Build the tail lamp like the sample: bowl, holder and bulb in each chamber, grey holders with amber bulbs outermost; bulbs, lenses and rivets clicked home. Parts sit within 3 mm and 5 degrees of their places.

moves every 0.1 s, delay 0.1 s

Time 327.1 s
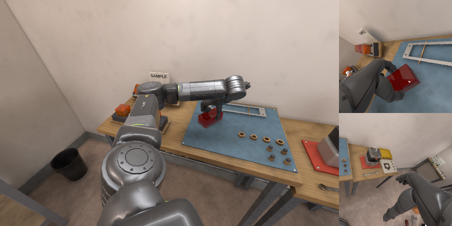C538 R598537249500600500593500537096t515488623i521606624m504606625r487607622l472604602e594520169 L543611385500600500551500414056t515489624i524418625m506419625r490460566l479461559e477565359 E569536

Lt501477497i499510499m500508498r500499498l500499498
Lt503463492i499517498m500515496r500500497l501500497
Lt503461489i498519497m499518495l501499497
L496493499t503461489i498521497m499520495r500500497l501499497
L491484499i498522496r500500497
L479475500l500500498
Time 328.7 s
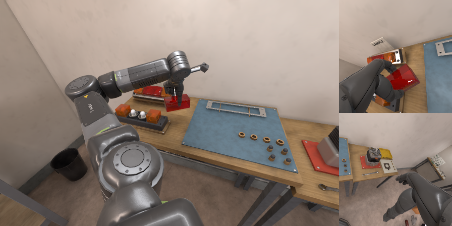C538 R598537249500600500593500537096t515488623i521606624m504606625r487607622l472604602e594520169 L496586388500600500517500401051t515486624i523419625m506419625r490458556l478458551e423549336 E569536

L444483503500515500500e459502453
L444484504500515500500
L445487504500515500500
L443491504501516501500
L443495503501516501500e481515463
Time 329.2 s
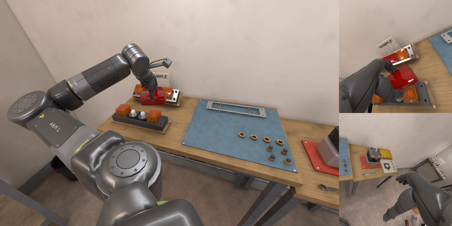C538 R599537249500600500593500537096t515488623i521606624m504606625r487607622l472604602e595520169 L465579390500600500488500401051t516486624i523419625m506419625r490457555l478458551e407551314 E569536

L451508502500515501500e487521472
L466527502500515500500
L483539501500513500500
L494539500500509501500
L500531500500505501500
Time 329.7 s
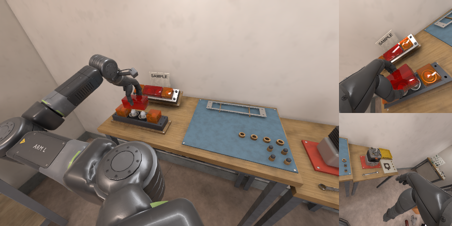C538 R599537249500600500593500537096t515488623i521606624m504606625r487607622l472604602e595520169 L450590391501600500467500405051t516486624i523419625m506419625r490457555l478458551e403562303 E569536

L502520499
L502510499
hold
hold
hold
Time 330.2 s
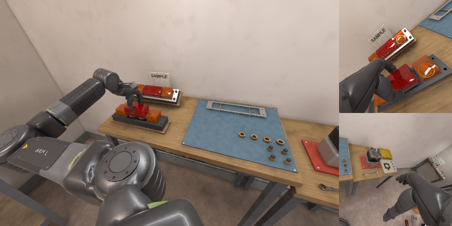C538 R599537249500600500593500537096t515488623i521606624m504606625r487607622l472604602e595520169 L450597391500600500465500406051t516486624i523419625m506419625r490457555l478458551e403564302 E569536

Lt502461488
hold
L503499500
hold
hold
hold
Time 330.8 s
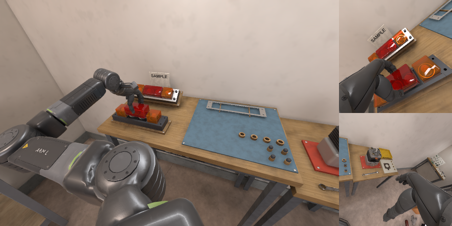C538 R599537249500600500593500537096t515488623i521606624m504606625r487607622l472604602e595520169 L450598391500600500465500406051t515486624i523419625m506419625r490457555l478458551e403564303 E569536

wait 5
L502499498
L503499497
L504500499498501502500
L505500502495501505500
L505501504493500506500
L505501503494500505500
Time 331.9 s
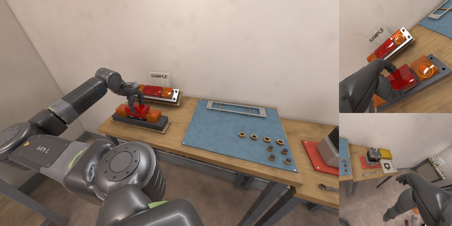C538 R599537249500600500593500537096t515488623i521606624m504606625r487607622l472604602e595520169 L451598391496600495464494407051t515486624i523419625m506419625r490457555l478458551e404561307 E569536

L503502501496500503500
L501501500
L499501498
L498500498
L499501498
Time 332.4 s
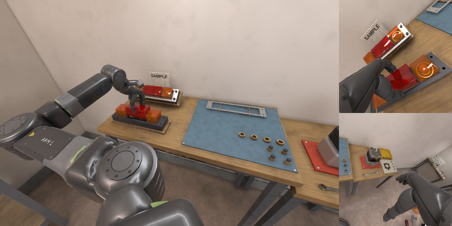C538 R599537249500600500593500537096t515488623i521606624m504606625r487607622l472604602e595520169 L451599391493599490465488407051t515486624i523419625m506419625r490457555l478458551e404559308 E569536

L500502499
L501503499501500500500
L502502499
L503500499501500499500
L504499498
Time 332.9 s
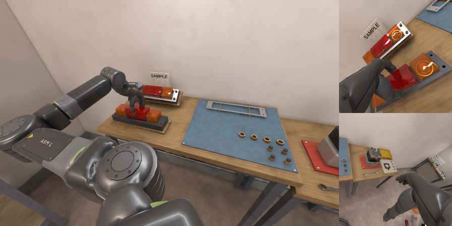C538 R599537249500600500593500537096t515488623i521606624m504606625r487607622l472604602e595520169 L451601391493599491465489407051t515486624i523419625m506419625r490457555l478458551e404560307 E569536

L502500499500500498500
L501501500499500496500
L501501502t504461488e502508503
L501500503
L501500501503500499500
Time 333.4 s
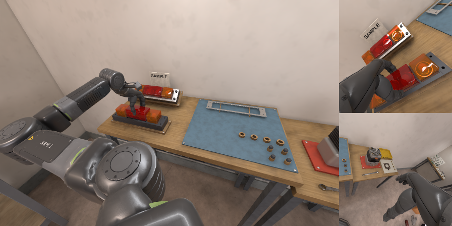C538 R599537249500600500593500537096t515488623i521606624m504606625r487607622l472604602e595520169 L451602392497600490464490407051t515486624i523419625m506419625r490457555l478458551e404562308 E569536

L501500498506500498500
L500501496508500498500
L499503496507500498500
L500507497
L501510498
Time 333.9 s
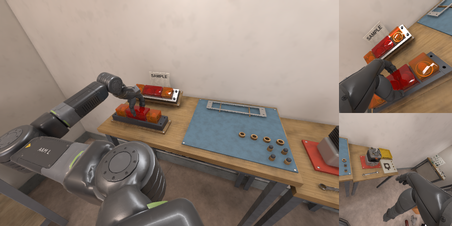C538 R598537249500600500593500537096t515488623i521606624m504606625r487607622l472604602e595520169 L451603391500600500464500407051t515486624i523420625m506420625r490457555l478458551e403566302 E569536

L501514498
L500517498
L500517499
hold
hold
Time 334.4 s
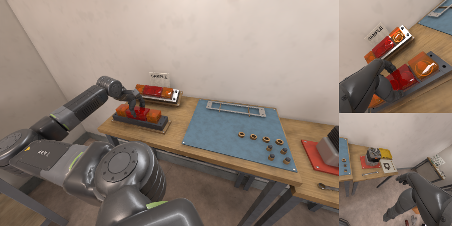C538 R599537249500600500593500537096t515488623i521606624m504606625r487607622l472604602e594520171 L451604392500600502464502407051t514486624i523420625m506420625r490457555l478458551e402567303 E569536

hold
L500511499t502479497i500510499m500510498
L500506499t500499500i500500501m500501500
L500505499499500500500t500501500i500499500m500499500
L500503499t500501500i500499500m500499500
L500491498t500501500i500498500m500498500
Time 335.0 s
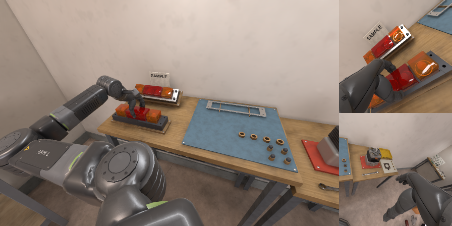C538 R598537249500600500593500537096t515488623i521606624m504606625r487607622l472604602e595520169 L450605391500600500464500407056t514489624i523418625m505418625r490457555l478458551e402566301 E569536

L501478498t500502500i500497500m500498500
L501471498t500508500i500493500m500493500r500502504l500501503e500493503
L502474499t501506500
L501484500t501503500i500497500m501496500r500502507l501502506
L501493500i500501500m501500500r500500504l501501503
